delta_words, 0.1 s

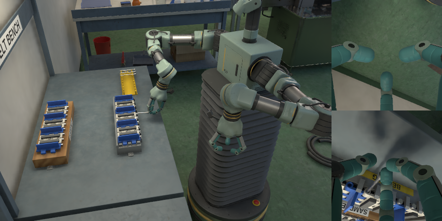R -79 897 1254, -33 94 -7, 18 -1 -98, 11, tips 0 -24 147, 7 4 146, -7 4 147. L 221 750 803, 0 100 -1, 26 1 97, 36, tips 0 26 132, 23 -13 132, -22 -13 132. Base. Camera 942, -1 58 81, 100 1 0

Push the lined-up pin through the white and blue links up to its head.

R left 20 up 3 near 4 close 1t500500500i499501500m501500499 L right 0 tipaway 0 close 1t500501500i500500500m500500500 B500500500
